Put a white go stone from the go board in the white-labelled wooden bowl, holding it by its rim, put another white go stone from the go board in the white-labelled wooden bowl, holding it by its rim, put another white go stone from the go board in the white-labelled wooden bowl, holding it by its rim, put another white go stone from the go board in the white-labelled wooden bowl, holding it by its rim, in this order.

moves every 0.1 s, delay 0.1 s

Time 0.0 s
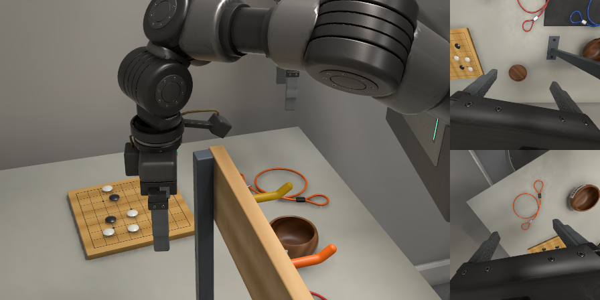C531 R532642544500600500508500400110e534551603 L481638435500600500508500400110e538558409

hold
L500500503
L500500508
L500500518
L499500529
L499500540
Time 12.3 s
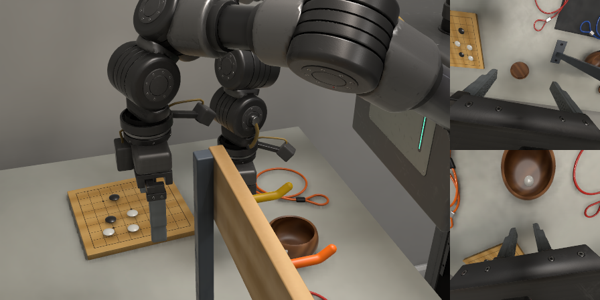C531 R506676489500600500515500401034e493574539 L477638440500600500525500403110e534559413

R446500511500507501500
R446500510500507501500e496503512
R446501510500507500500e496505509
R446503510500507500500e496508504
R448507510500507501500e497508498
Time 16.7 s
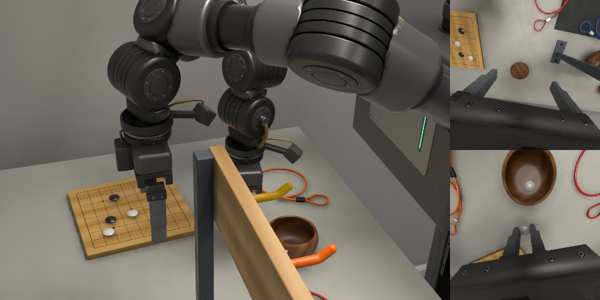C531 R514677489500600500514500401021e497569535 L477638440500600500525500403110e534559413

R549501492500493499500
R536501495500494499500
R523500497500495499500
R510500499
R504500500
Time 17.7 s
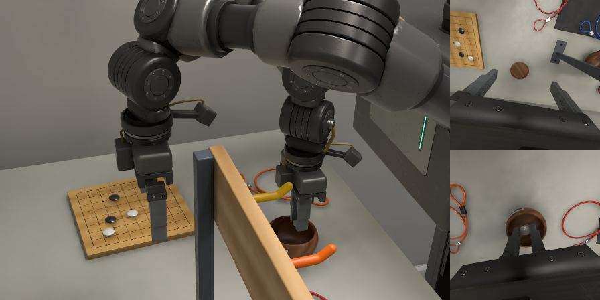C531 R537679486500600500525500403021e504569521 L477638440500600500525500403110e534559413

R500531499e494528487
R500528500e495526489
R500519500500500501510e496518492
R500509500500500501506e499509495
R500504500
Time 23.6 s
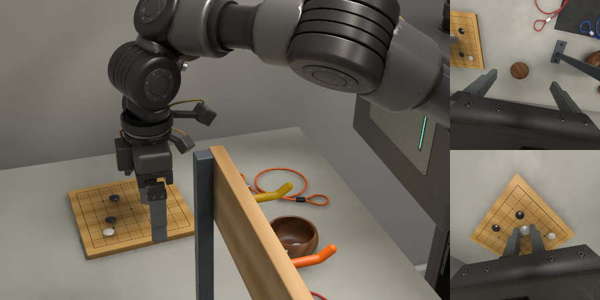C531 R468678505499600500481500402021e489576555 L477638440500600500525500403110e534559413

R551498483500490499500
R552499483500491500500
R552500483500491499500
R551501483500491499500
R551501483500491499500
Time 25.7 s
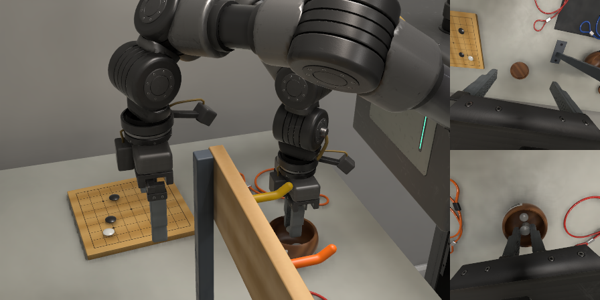C531 R534682485500600500525500403021e502573520 L477638440500600500525500403110e534559413

R500516501500500500510
R500508500500500500506
hold
hold
R500500500
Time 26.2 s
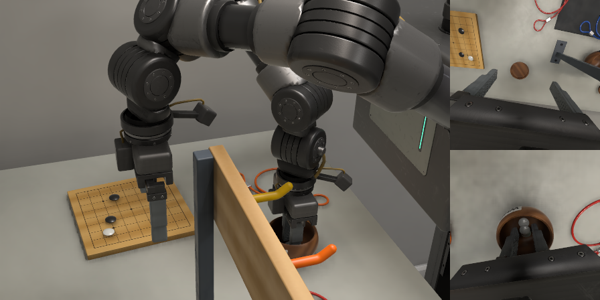C531 R534690485500600500525500403027e500579517 L477638440500600500525500403110e534559413

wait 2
R500494500
R500487500
R500477500
R498471501500500500507
R483471502500503500500
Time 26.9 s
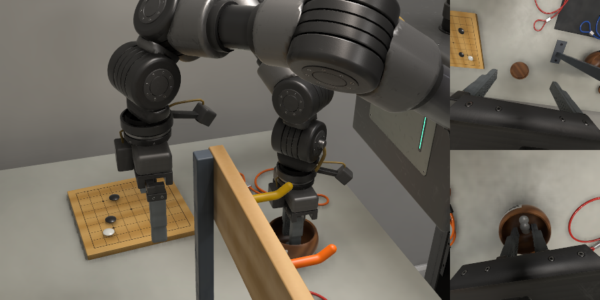C531 R534685485500600500525500403027e501575519 L477638440500600500525500403110e534559413

R465477504500506500500e494481531
R451488506500511500500e490491533
R445496507500514500500e487500531
R444500506500515500500e487506528
R445500506500515500500e489506524
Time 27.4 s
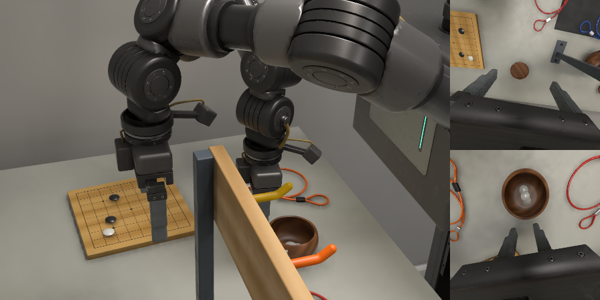C531 R516676487500600500511500401034e498569533 L477638440500600500525500403110e534559413

R445500506500515500500e491507520
R443500507500516501500e492507516
R443500507500516501500
R444500507500515500500
R444500506500515500500
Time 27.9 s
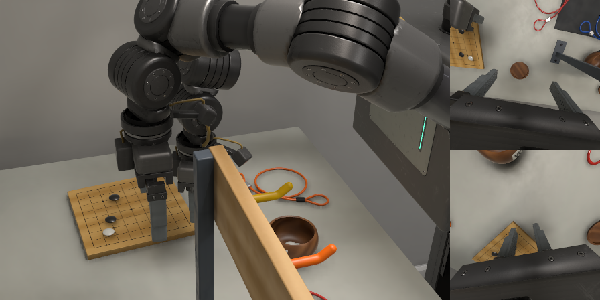C531 R488676490500600500484500401034e493572542 L477638440500600500525500403110e534559413

R445501506500516501500
R445504506500516501500
R446507506500515501500
R451512505500515501500
R460516504500515501500
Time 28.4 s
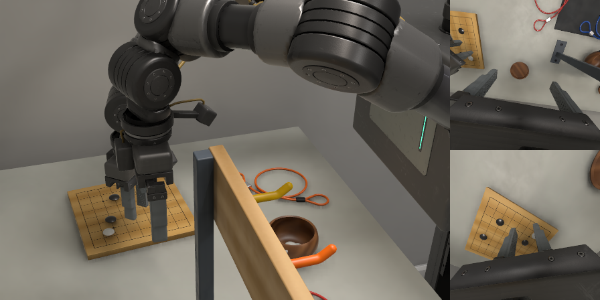C531 R459677493501600500458500409034e490580541 L477638440500600500525500403110e534559413

R474517502500512501500
R487515501500509501500
R497509500
R500503500500502500500
hold
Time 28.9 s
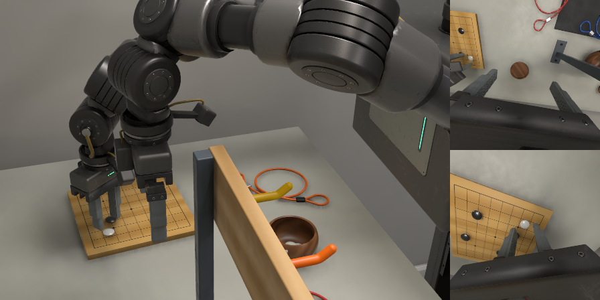C531 R447684494500600500442500418034e488590536 L477638440500600500525500403110e534559413

hold
R500505500
R501511500500500501500
R501515500
R501514500
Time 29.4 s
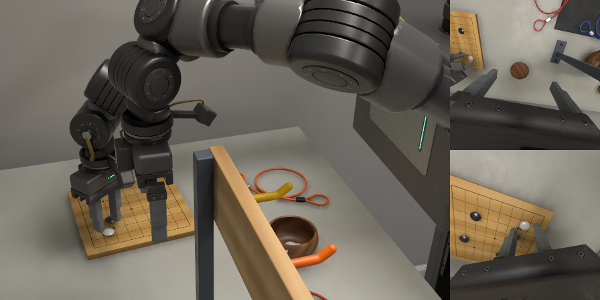C531 R448686494500600500442500419034e488591536 L477638440500600500525500403110e534559413

R500509500
R500506500
hold
hold
hold
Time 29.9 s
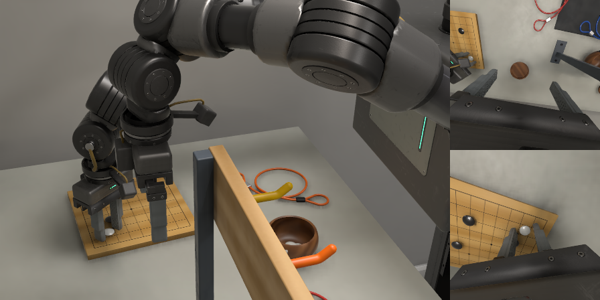C531 R448691494500600500442500419034e488594536 L477638440500600500525500403110e534559413

R500499500500500500482
hold
hold
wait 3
R500497500
R500491500
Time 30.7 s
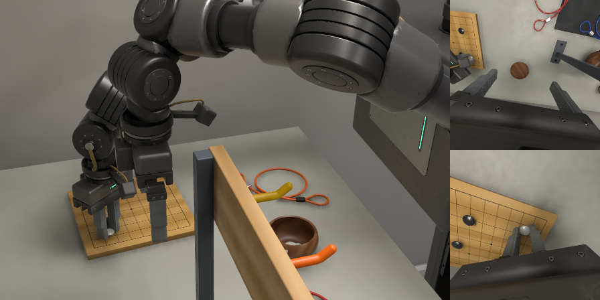C531 R448691494500600500442500419021e488594536 L477638440500600500525500403110e534559413

R505481500500498500500
R514472499500495500500
R527471497500492500500
R542476495500488499500
R551485494500485499500
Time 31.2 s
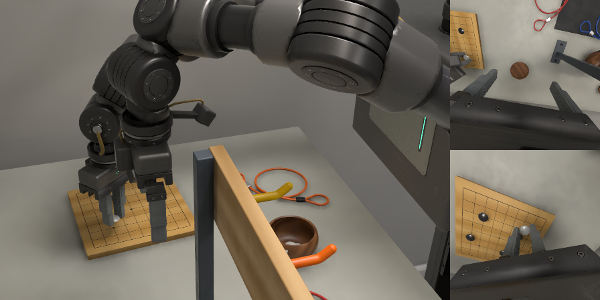C531 R453681493499600500447499415021e489585539 L477638440500600500525500403110e534559413

R555492493500484499500
R556497493500485499500
R555499493500485499500
R555500493500485500500
R556500492500484500500
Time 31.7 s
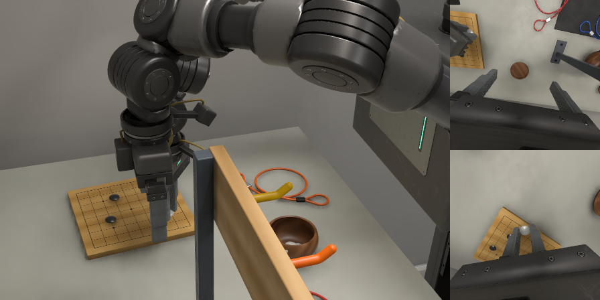C531 R479677490500600500471500404021e491576544 L477638440500600500525500403110e534559413

R556501492500484499500
R555501493501485499500e509491482
R556501494501485500500
R556500493500484500500
R554500493500484499500
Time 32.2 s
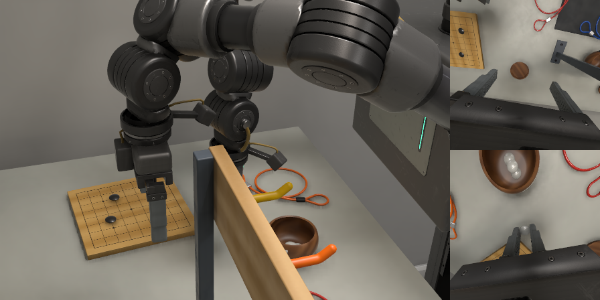C531 R508677487499600500497500400021e495571536 L477638440500600500525500403110e534559413

R548501494500485499500
R538501496500487499500
R527500497500489500500
R515500498500493500500
R506500499
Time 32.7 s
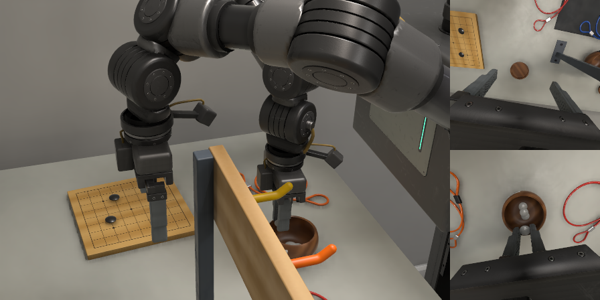C531 R529677485500600500522500402021e501570525 L477638439500600500525500403110e534559413

R501500500500499499500
hold
hold
R500507500
R500514500
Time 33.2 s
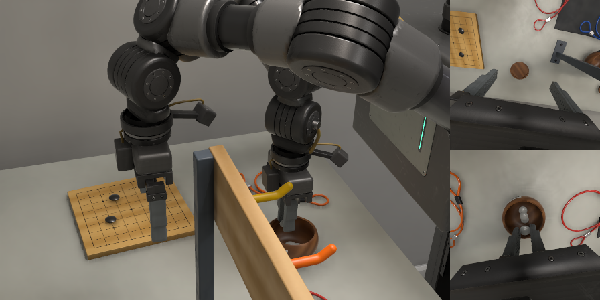C531 R531677485500600500525500403021e501570524 L477638440500600500525500403110e534559413

R500521500e498513490
R500523500e498516489
R500519500e497515492
R501513500500500501510
R500506500500500501506
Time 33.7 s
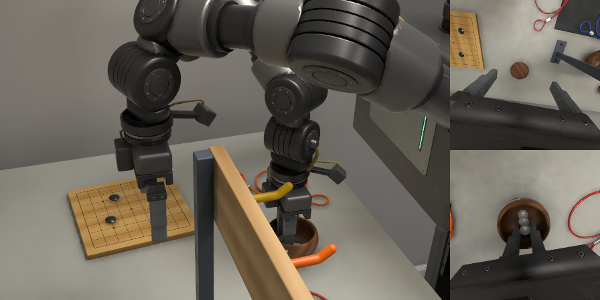C531 R531687485500600500525500403021e500577520 L477638439500600500525500403110e534559413

R500503500500500500500
hold
hold
hold
hold
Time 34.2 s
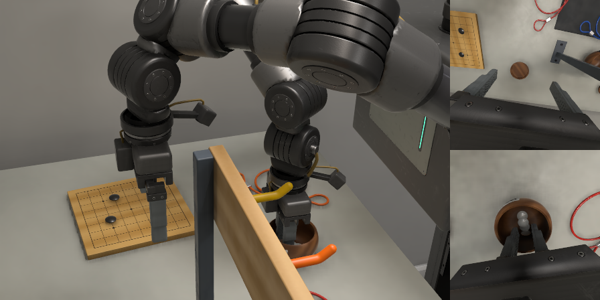C531 R531688485500600500525500403027e499579519 L477638440500600500525500403110e534559413

hold
R500495500
R500489500
R501480500
R502473501500500500533
R505467502
R511463503
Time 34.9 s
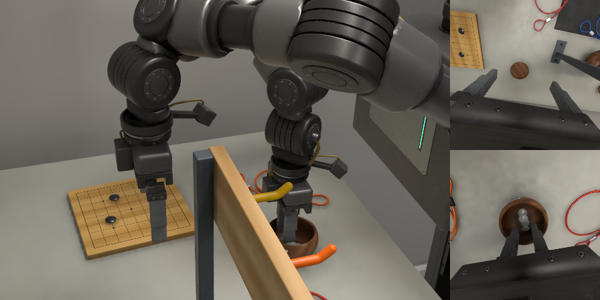C531 R531681485500600500525500403027e501573522 L477638440500600500525500403110e534559413

R520464505
R526467506
R527473506e518474502
R523478505
R516485504
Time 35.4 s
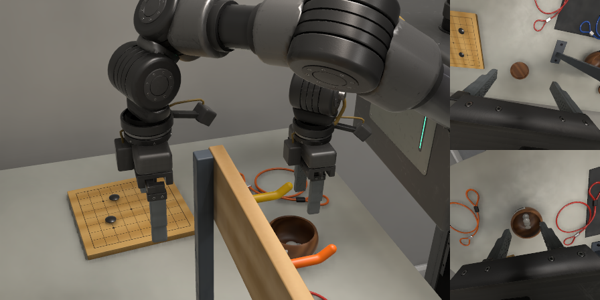C531 R541664487499600500525500403060e508558526 L477638440500600500525500403110e534559413

R510491502
R505496501
hold
hold
hold
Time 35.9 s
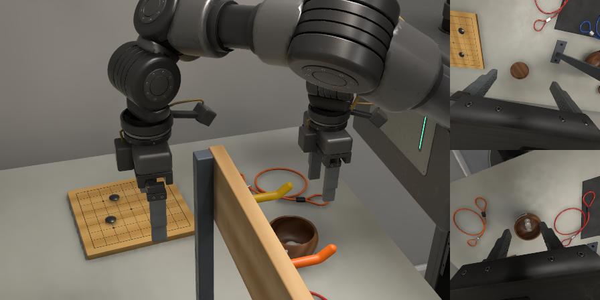C531 R545660488500600500525500403060e511554526 L477638440500600500525500403110e534559413

hold
hold
hold
hold
hold
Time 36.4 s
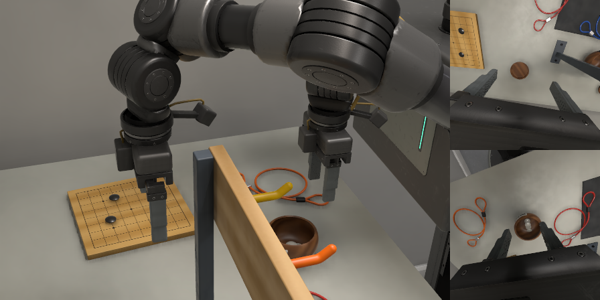C531 R545660488500600500525500403060e511554526 L477638440500600500525500403110e534559413

hold
hold
hold
hold
hold
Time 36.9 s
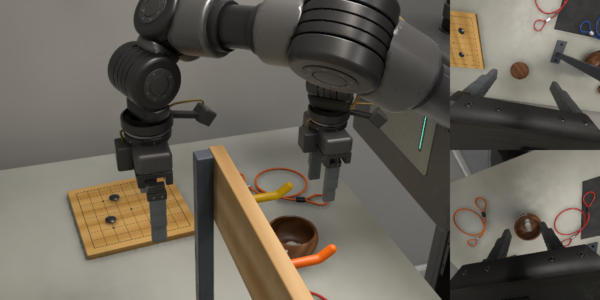C531 R545660488500600500525500403060e511554526 L477638440500600500525500403110e534559413

done
